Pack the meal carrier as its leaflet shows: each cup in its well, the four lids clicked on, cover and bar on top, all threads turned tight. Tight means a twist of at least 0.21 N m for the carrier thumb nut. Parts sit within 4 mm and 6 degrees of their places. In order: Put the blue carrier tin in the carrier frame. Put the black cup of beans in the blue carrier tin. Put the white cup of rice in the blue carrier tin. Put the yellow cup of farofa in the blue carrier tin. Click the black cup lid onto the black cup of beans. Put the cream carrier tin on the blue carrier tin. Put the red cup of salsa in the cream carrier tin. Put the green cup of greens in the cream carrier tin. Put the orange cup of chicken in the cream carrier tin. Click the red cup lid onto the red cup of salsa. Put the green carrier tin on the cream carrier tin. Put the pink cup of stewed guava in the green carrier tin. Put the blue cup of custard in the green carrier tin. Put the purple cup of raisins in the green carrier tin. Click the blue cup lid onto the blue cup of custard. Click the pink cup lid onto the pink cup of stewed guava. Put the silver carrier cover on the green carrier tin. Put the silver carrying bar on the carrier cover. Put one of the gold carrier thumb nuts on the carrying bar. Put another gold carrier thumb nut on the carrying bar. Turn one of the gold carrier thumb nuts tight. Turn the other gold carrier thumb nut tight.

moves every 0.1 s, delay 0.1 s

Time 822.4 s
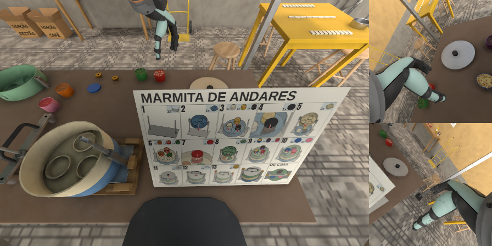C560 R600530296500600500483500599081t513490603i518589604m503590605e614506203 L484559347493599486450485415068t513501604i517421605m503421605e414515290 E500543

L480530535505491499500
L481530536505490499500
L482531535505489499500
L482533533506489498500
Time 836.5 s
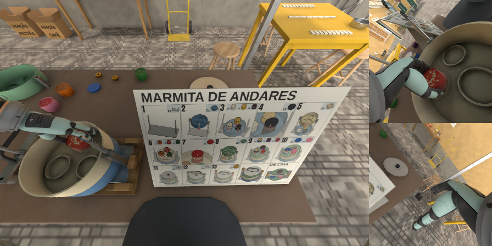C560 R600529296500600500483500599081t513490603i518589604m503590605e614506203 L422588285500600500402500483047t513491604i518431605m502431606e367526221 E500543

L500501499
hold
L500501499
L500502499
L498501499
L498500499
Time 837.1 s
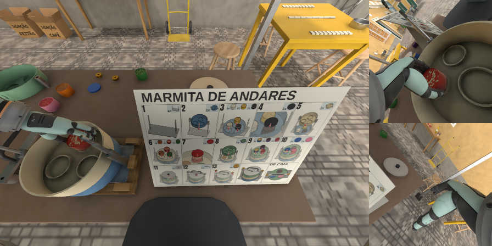C560 R600530296500600500483500599081t513490603i518589604m503590605e614506204 L422588286500600500402500483048t513492604i517431605m503432605e367526222 E500543

L499500499
hold
L499501499
L499502499
Lt501485499
L498501500
L498500500
hold
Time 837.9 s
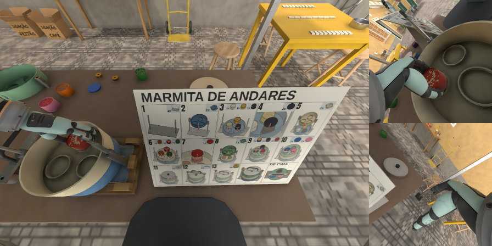C560 R600530296500600500483500599081t513490603i518589604m503590605e614506204 L422588286500600500402500483048t513492604i517431605m503432605e367526222 E500543

hold
L499501499
L499502499
L499502500
L498500501
L498500500
Lt499485498i500511499
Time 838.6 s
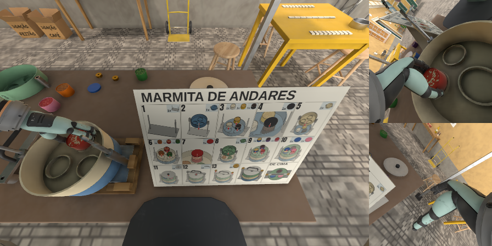C560 R600530296500600500483500599081t513490603i518589604m503590605e614506204 L422588286500600500402500483048t513492605i517431605m503432605e367526222 E500543

L499501499
L499502499
hold
L499501500
L499500502
L499500501
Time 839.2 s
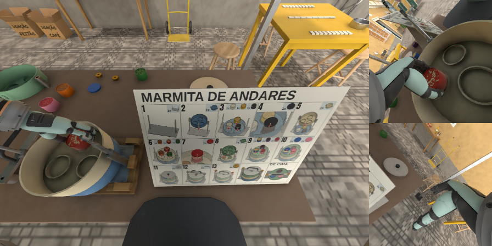C560 R600530296500600500483500599081t513490603i518589604m503590605e614506204 L422588286500600500402500482048t513492604i518431605m503432605e367526222 E500543

L499501500
L499501499
L499502499t499486499i500510500
hold
L500501501
L499500501
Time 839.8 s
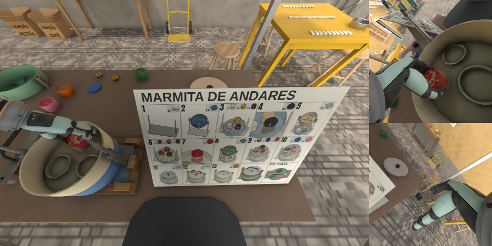C560 R600530296500600500483500599081t513490603i518589604m503590605e614506204 L422588287500600500402500482048t513492604i518431606m503432605e367526222 E500543

hold
L499501499
hold
L499502499
L499502500
L500500501
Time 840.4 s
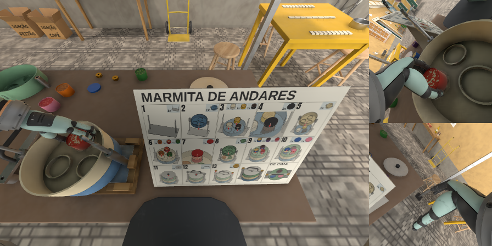C560 R600530296500600500483500599081t513490603i518589604m503590605e614506204 L422588287500600500402500482048t513492604i519431606m503432605e367526222 E500543

L501500502
L501500501
L502498500
L502499500t500484499i498510499
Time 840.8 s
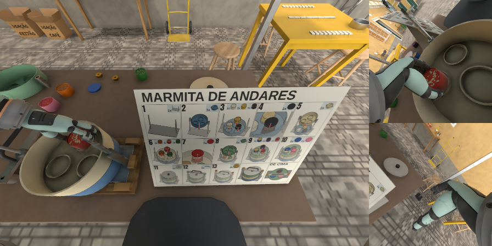C560 R600529296500600500483500599081t513490603i518589604m503590605e614506204 L422588287500600500402500483048t513492604i519432606m503432605e367526223 E500543

hold
L502498498
hold
L501500500t501483498
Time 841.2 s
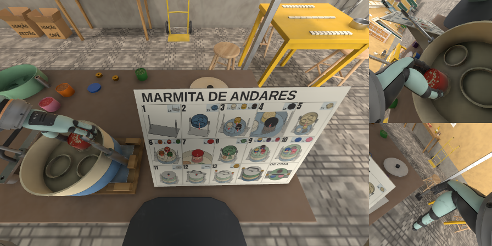C560 R600529296500600500483500599081t513490603i518589604m503590605e614506204 L423588287500600500402500483048t512493605i517432606m503432605e368526223 E500543

L500500500t501482498
L500500500
L500501499
hold
L500501500
L501500499t500484498i500509499
L501499498
L500499498
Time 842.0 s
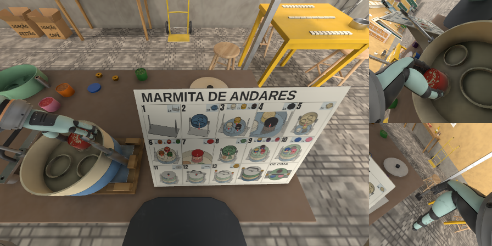C560 R600529296500600500483500599081t513490603i518589604m503590605e614506204 L423588287500600500402500483048t512493605i517432606m503433605e367526223 E500543

L500498497
L501498496
L501499497t502485499i500508499m501504499
L500501498t502486499i500507499
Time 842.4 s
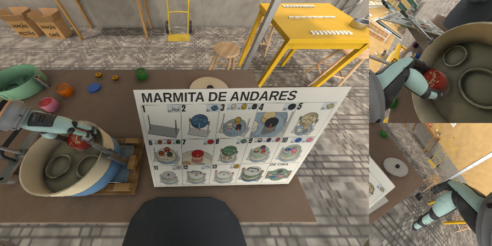C560 R600529296500600500483500599081t513490603i518589604m503590605e614506204 L423588286500600500402500483048t512493604i518432606m503432605e368526222 E500543

hold
Lm500504499
L501500499t503484498i499508499
L501500498i499509499
L499499497
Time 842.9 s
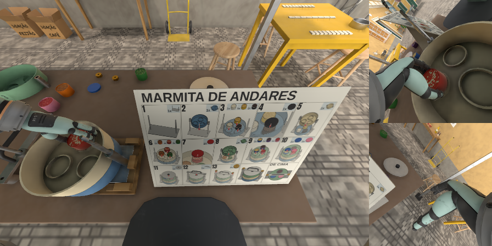C560 R600529296500600500483500599081t513490603i518589604m503590605e614506204 L423588286500600500402500483048t512493604i518432605m503432605e368526222 E500543

L500499497t503484499i500508499
L500498497
Lt502486499
L500499498
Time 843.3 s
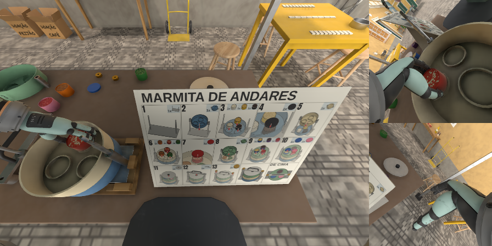C560 R600529296500600500483500599081t513490603i518589604m503590605e614506203 L423588285500600500402500483048t512492604i517432605m503432605e368525221 E500543

L500500499
L500501499
hold
L500501499
L500501498
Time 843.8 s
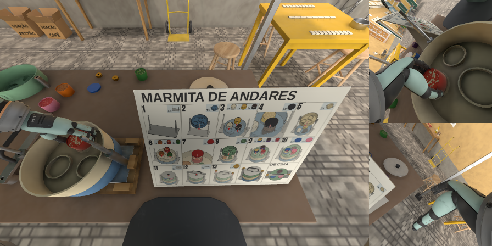C560 R600529296500600500483500599081t513490603i518589604m503590605e614506204 L423588286500600500402500483048t512492604i518432605m503432605e368526222 E500543

L499500497
L499499498
L499500499
hold
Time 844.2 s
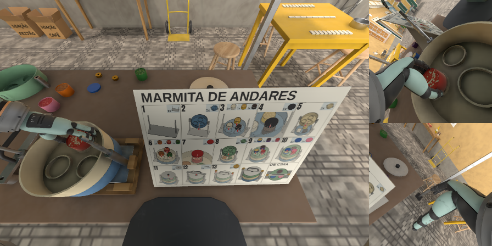C560 R600530296500600500483501599081t513490603i518589604m503590605e614506204 L423588285500600500402500483048t512492604i518432605m503432605e367525221 E500543

L499501499
Lt502485498i500510499
L499502499
L498501498
L498500499
Lt502487499
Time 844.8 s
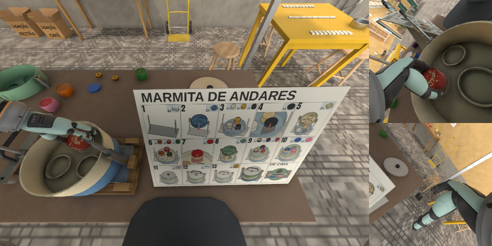C560 R600530296500600500483500599081t513490603i518589604m503590605e614506204 L422588286500600500402500483047t512491604i518431605m503431605e367525222 E500543

hold
L499501499
L499502499
hold
L497500499
hold
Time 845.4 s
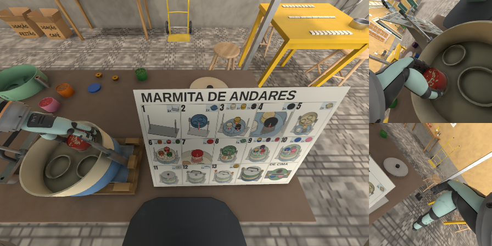C560 R600530296500600500483500599081t513490603i518589604m503590605e614506204 L422588286500600500402500483048t513491604i518431605m503431605e367526222 E500543

L499501499
hold
L499502499
hold
L498501499
L497500500
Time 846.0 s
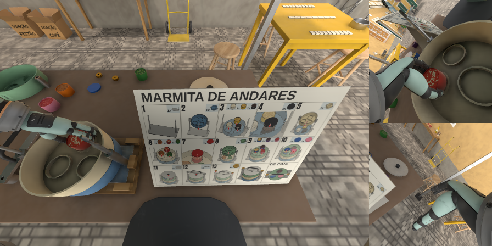C560 R600530296500600500483500599081t513490603i518589604m503590605e614506204 L422588286500600500402500483048t513491604i518431605m503431605e367526222 E500543

L498501500
hold
hold
L499502499
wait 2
L499499499
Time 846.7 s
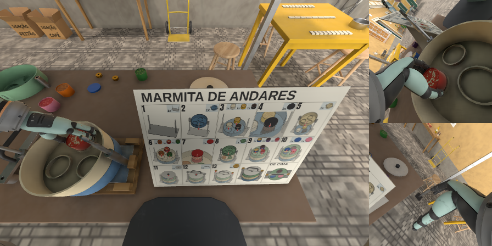C560 R600530296500600500483500599081t513490603i518589604m503590605e614506204 L422588286500600500402500483048t513491604i518431605m503431605e367526222 E500543

hold
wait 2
L500498499
hold
hold
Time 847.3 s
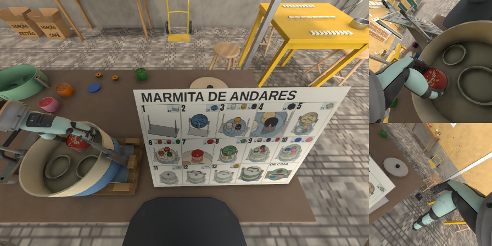C560 R600529296500600500483500599081t513490603i518589604m503590605e614506204 L422588286500600500402500483048t513492604i518431605m503431605e368525222 E500543

hold
Lt500487499i499509499
L500499499t500494500i500504500m500502500
Lt501500500i501500500m500499500
Lt500501500i500499500
Lt500501500i500498500m500498500
Lt500502500i500498500m500498500
Lt500503500i500497500m500496500
Lt500508500i500492500m500491500
hold
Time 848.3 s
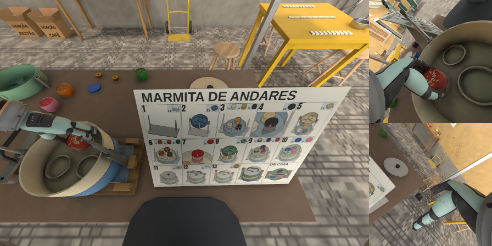C560 R600529296500600500483500599081t513490603i518589604m503590605e614506204 L422588286500600500402500483055t513495604i518427605m503427605e368525222 E500543

Lt500505500
hold
Lt499500500i499499500
hold
L499496499
L499492499
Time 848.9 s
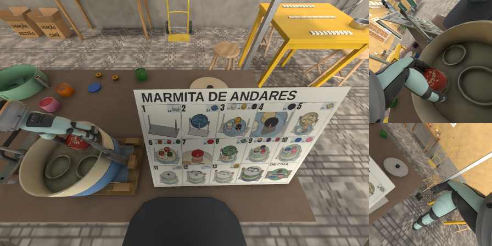C560 R600529296500600500483500599081t513490603i518589604m503590605e614506204 L422588286500600500402500483068t513501604i518421605m503420605e368525222 E500543

L500481500501499500500
L500467501500498500500
L503466511500495500500
L507476526500491500500
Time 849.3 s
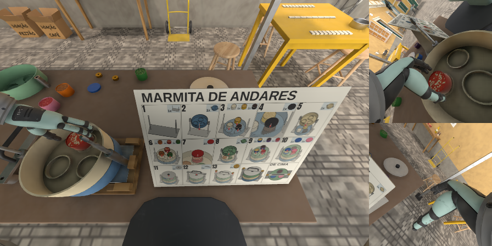C560 R600529296500600500483500599081t513490603i518589604m503590605e614506204 L422580286500600500402500481068t512501604i517420605m503420605e368525219 E500543

L508487535500487500500
L508496538500484500500
L509501540501483500500
L510503543501482500500
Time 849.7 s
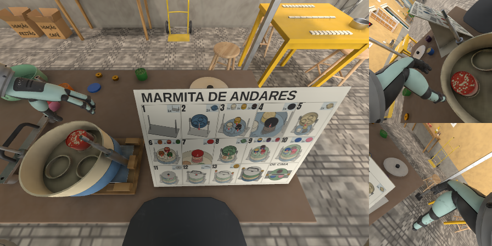C560 R600530296500600500483501599081t513490603i518589604m503590605e614506204 L425574300500600499407499464068t512501604i517420605m503420605e368525231 E500543

L511505546501482500500
L511507548502483500500
L511508549502484500500e512506542
L511509549501485500500e514505540
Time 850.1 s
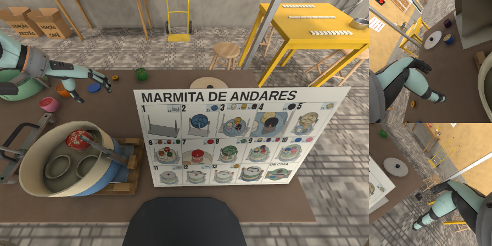C560 R600529296500600500483500599081t513490603i518589604m503590605e614506204 L430576321500600499419499441068t512501604i517420605m503420605e370528248 E500543

L511508548502485500500e518507542
L511508548502484501500e520507539
L511509549502484501500e524506539
L511509549502484500500e527507539
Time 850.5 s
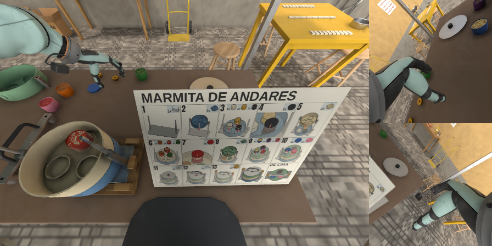C560 R600529296501600500483500599081t513490603i518589604m503590605e614506203 L434580342500600499435499424068t512501604i517420605m503420605e377531265 E500543

L510509548501483500500e529505535
L510510547501483501500
L510511543502482501500
L508512537502482501500
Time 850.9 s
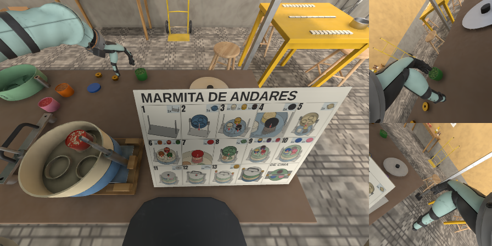C560 R600529296500600500483500599081t513490603i518589604m503590605e614506203 L439585364501600498456499410068t512501604i517420605m503420605e390533281 E500543

L507514533502485501500
L506519531502489501500
L504519523502492501500
L502516512502494501500
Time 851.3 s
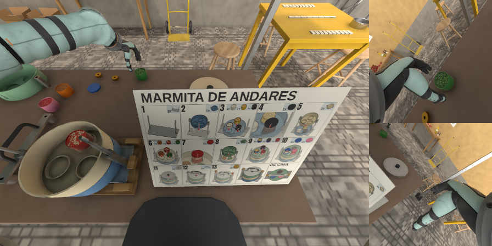C560 R600529296500600500483500599081t513490603i518589604m503590605e614506203 L443592380500600499477499403068t512501604i517420605m503420605e404538292 E500543

L500509504
L499503499501499500500
hold
hold
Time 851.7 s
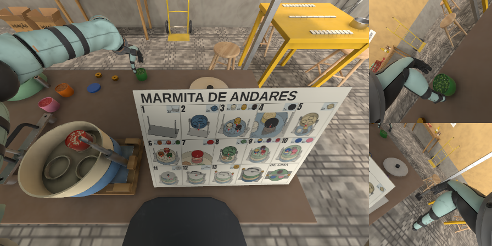C560 R600529296500600500483500599081t513490603i518589604m503590605e614506203 L443597383500600500482500402068t512501604i517420605m503420605e407541294 E500543

L500500499t500498500i500501500m500501500
L500504500t500495500i500502500
L499509500t500498500m500502500
L499516499
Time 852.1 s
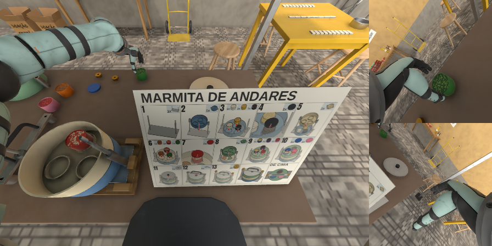C560 R600529296500600500483500599081t513490603i518589604m503590605e614506203 L443598383500600500483500402066t513499604i517421605m503421605e407541294 E500543

L500520498
L500516499
L499510499
hold
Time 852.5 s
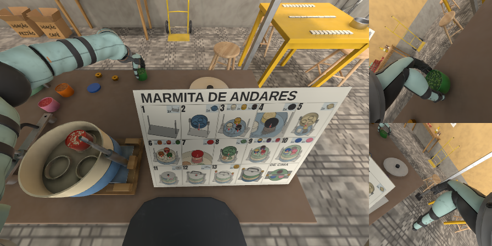C560 R600529296500600500483500599081t513490603i518589604m503590605e614506203 L443606383500600500482500402064t513499604i517422605m503422605e408546295 E500543

L500500498
hold
hold
Lt500496500i500503500m500503500
Lt500494500i500509500m500508500
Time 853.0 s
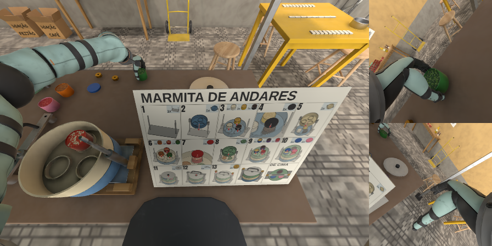C560 R600529296500600500483500599081t513490603i518589604m503590605e614506203 L443607384500600500483500402064t513499604i517422605m503422605e408546295 E500543

Lt500494500i500505500m500505500
Lt500494500i500505500m500505500
Lt500495500i500504500m500505500
Li500503500m500501500
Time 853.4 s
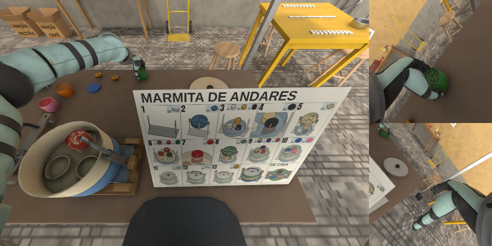C560 R600529296500600500483500599081t513490603i518589604m503590605e614506203 L443607384500600500483500402051t513493604i517429605m503429605e408546295 E500543

Lt501492500i500506500m500501500
Lt501488500i500508500m500502500
hold
L499497499t501488499i500509499m500504499
L499496499i500510499
L500493498
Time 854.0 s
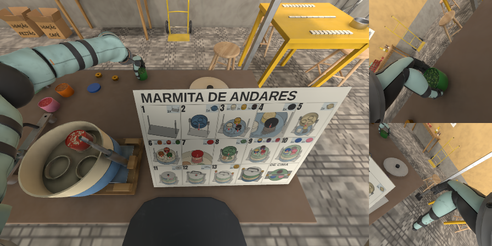C560 R600529296500600500483500599081t513490603i518589604m503590605e614506203 L443607384500600500483500402048t513491605i518430606m503431605e408546295 E500543

L500487498
L500475499e502487500
L500464498
L500455498
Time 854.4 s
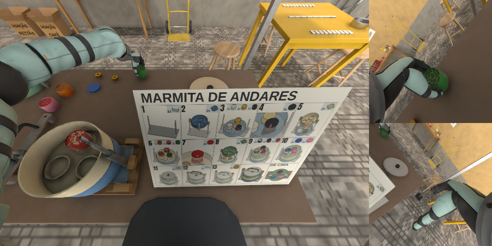C560 R600529296500600500483500599081t513490603i518589604m503590605e614506203 L443601383500600501483501402048t513491605i518430605m503431605e408543294 E500543

L500451498
L500453499
L499460499
L499472498
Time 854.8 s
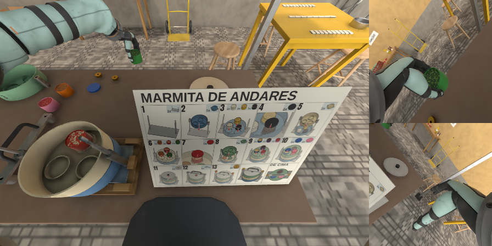C560 R600529296500600500483500599081t513490603i518589604m503590605e614506203 L443582383500600501483501402047t513491605i518430605m503431605e408534293 E500543

L499482498
L500490499
hold
hold
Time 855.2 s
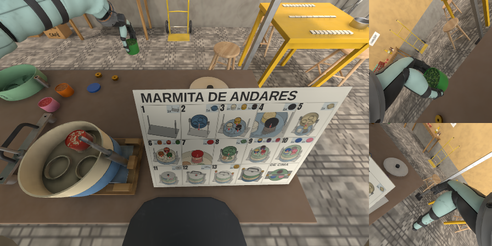C560 R600529296500600500483500599081t513490603i518589604m503590605e614506203 L443573383500600500483500402047t513491605i518430605m503431605e408531292 E500543

hold
B499502500
B496509500
B491519500
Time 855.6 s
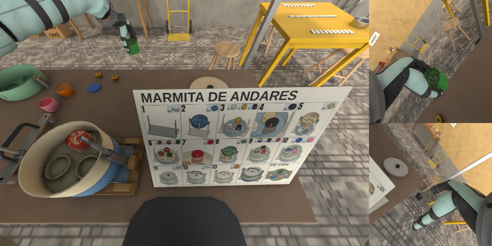C560 R600530295500600500483500599081t513490603i518589604m503590605e614506203 L443574383500600500483500402047t513491605i518430605m503431605e408531292 E500543

B486528500
B481536500
B478544500
B475550500
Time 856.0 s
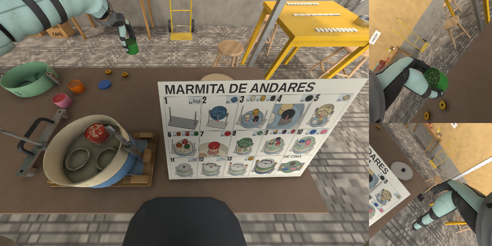C560 R600529295500600500483500599081t513490603i518589604m503590605e616506203 L443573383500600500483500402047t513491605i518430605m503431605e409531293 E500543

B473555500
B471558500
B471559500
B471558500
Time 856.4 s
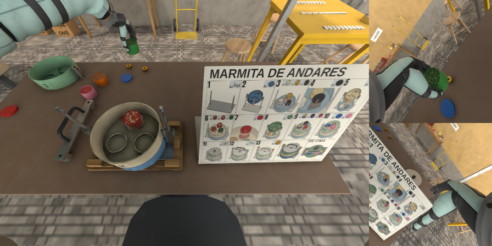C560 R600529295500600500483501599081t513490603i518589604m503590605e617506204 L443574383500600500483500402047t513491605i518430605m503431605e411531294 E500543

B472556500
B474553500
B476547500
B480540500
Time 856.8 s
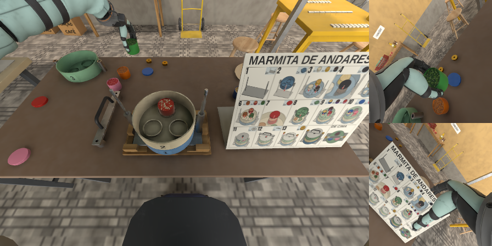C560 R600529296501600500483500599081t513490603i518589604m503590605e617506205 L444574384500600501483501402047t513491605i518430605m503431605e412531294 E500543

B484532500
B488523500
B493514500
hold
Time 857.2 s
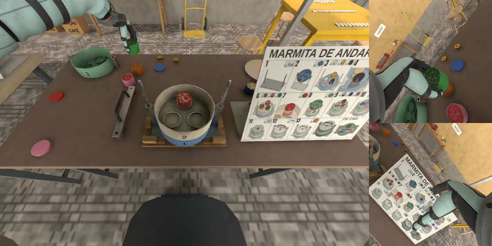C560 R601529296501600500483500599081t513490603i518589604m503590605e616506204 L444574384500600501483501402047t513491605i518430605m503431605e411531294 E500543

hold
L503493498500501500500 B500500500
L504486494500502500500
L509482484500503500500
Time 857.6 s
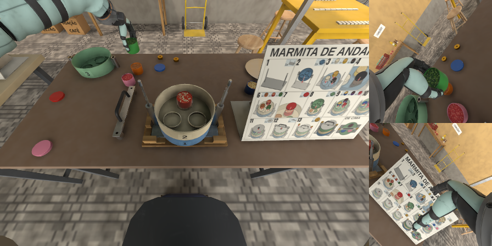C560 R600530296500600499483501599081t513490603i518589604m503590605e613506203 L444572383500600500481500402047t513491605i518430605m503431605e408531292 E500543

L517481475500505500500i499509499m501502500
L526484468500508500500
L531489464500511500500
L533492461499512500500
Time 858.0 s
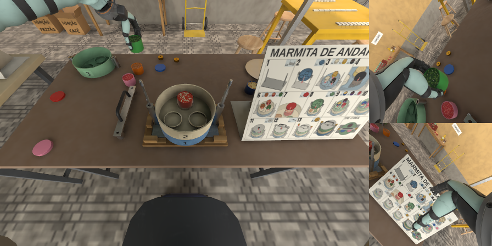C560 R600529296500600500483500599081t513490603i518589604m503590605e614506203 L453566372499600501472501404048t513491605i517430605m504431605e404526289 E500543

L533494460499511499500
L533495460499510499500e498492496
L533497460499509500500e502491497
L533498460499509500500e503491498
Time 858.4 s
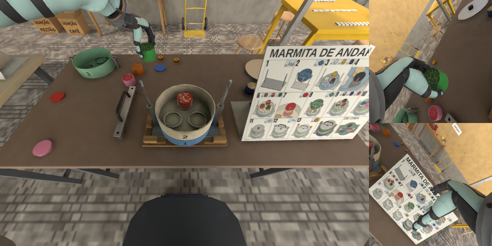C560 R600530296500600500483500599081t513490603i518589604m503590605e614506203 L468564355500600501457501410048t513491605i517430605m504431605e401522286 E500543

L533498460499509499500
L534496460499509499500
L534498460499509500500
L534498460499509500500
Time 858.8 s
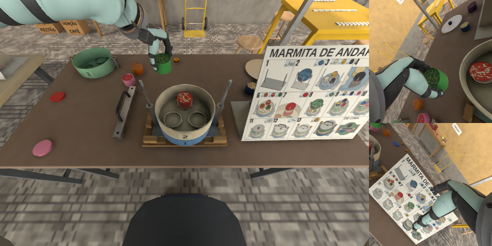C560 R600530296500600500483500599081t513490603i518589604m503590605e614506203 L483564338500600501446501416048t513491605i517430605m504431605e402518285 E500543

L533498460499509500500
L533499460499510500500
L532501460499511499500
L532505461499511499500
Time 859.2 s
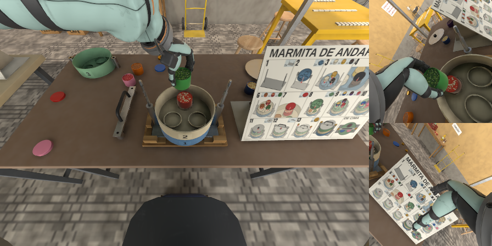C560 R600530296500600500483500599081t513490603i518589604m503590605e614506203 L497564321499600500434500425048t513491605i517430605m504431605e408515287 E500543

L530510464500510500500
L522519473500508500500
L513525483499506499500
L505522491
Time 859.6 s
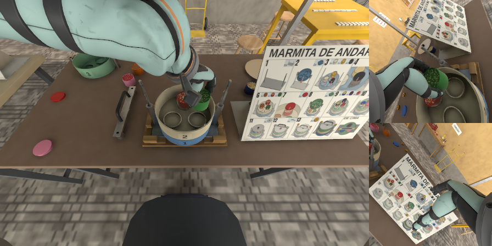C560 R600530296500600500483500599081t513490603i518589604m503590605e614506203 L509571308499600500424500435048t513491605i517430605m504431605e417515291 E500543

L500514497
L498506499
hold
hold
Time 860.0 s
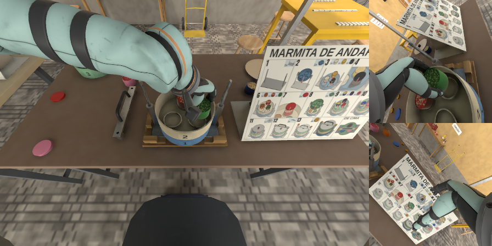C560 R600530296500600500483500599081t513490603i518589604m503590605e614506203 L510577306500600499423500436048t513491605i517430605m504431605e418519293 E500543

hold
L497503499e500500500
L496509498
L496514497
